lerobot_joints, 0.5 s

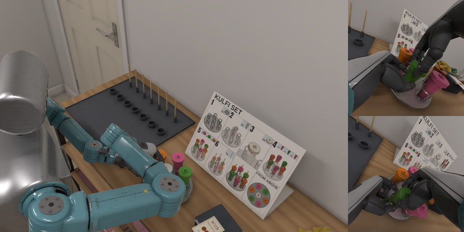R joints 82 11 -91 116 41 -107 109, 411 5 113, 0 1 -100, 98 -18 0, 40, tips 14 18 124, 22 69 125, 4 76 126. L joints 31 41 -76 121 145 42 -26, 408 5 67, 27 -90 -34, -96 -28 0, 18, tips 16 -23 125, 15 -67 125, 6 -45 63. Torso joints 337. Base. Camera 99 -749 1083, 37 65 -67, 87 -49 1
{"right_j1.pos": 81.8, "right_j2.pos": 10.9, "right_j3.pos": -91.3, "right_j4.pos": 115.8, "right_j5.pos": 41.1, "right_j6.pos": -106.6, "right_j7.pos": 109.3, "right_grip.pos": 41, "right_thumb_x.pos": 13.8, "right_thumb_y.pos": 18.3, "right_thumb_z.pos": 124.2, "right_index_x.pos": 22.2, "right_index_y.pos": 69.4, "right_index_z.pos": 124.9, "right_middle_x.pos": 4.1, "right_middle_y.pos": 76.5, "right_middle_z.pos": 125.7, "left_j1.pos": 31.1, "left_j2.pos": 41.4, "left_j3.pos": -75.8, "left_j4.pos": 121.3, "left_j5.pos": 144.6, "left_j6.pos": 41.6, "left_j7.pos": -25.8, "left_grip.pos": 19, "left_thumb_x.pos": 15.8, "left_thumb_y.pos": -22.9, "left_thumb_z.pos": 124.6, "left_index_x.pos": 15.2, "left_index_y.pos": -66.7, "left_index_z.pos": 125.2, "left_middle_x.pos": 6.2, "left_middle_y.pos": -45.3, "left_middle_z.pos": 62.9, "t1.pos": 337.4, "forward.pos": 0.0, "left.pos": 0.0, "turn_left.pos": 0.0}

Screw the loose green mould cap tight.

{"right_j1.pos": 81.8, "right_j2.pos": 10.7, "right_j3.pos": -91.3, "right_j4.pos": 115.7, "right_j5.pos": 41.4, "right_j6.pos": -107.2, "right_j7.pos": 109.6, "right_grip.pos": 56, "right_thumb_x.pos": 13.5, "right_thumb_y.pos": 11.6, "right_thumb_z.pos": 124.3, "right_index_x.pos": 21.5, "right_index_y.pos": 82.3, "right_index_z.pos": 125.0, "right_middle_x.pos": 4.0, "right_middle_y.pos": 84.7, "right_middle_z.pos": 125.7, "left_j1.pos": 30.9, "left_j2.pos": 41.3, "left_j3.pos": -75.6, "left_j4.pos": 121.2, "left_j5.pos": 144.3, "left_j6.pos": 42.2, "left_j7.pos": -25.8, "left_grip.pos": 30, "left_thumb_x.pos": 14.5, "left_thumb_y.pos": -13.7, "left_thumb_z.pos": 123.9, "left_index_x.pos": 14.6, "left_index_y.pos": -77.1, "left_index_z.pos": 125.3, "left_middle_x.pos": 6.2, "left_middle_y.pos": -44.3, "left_middle_z.pos": 67.9, "t1.pos": 337.4, "forward.pos": 0.1, "left.pos": 0.1, "turn_left.pos": 0.0}
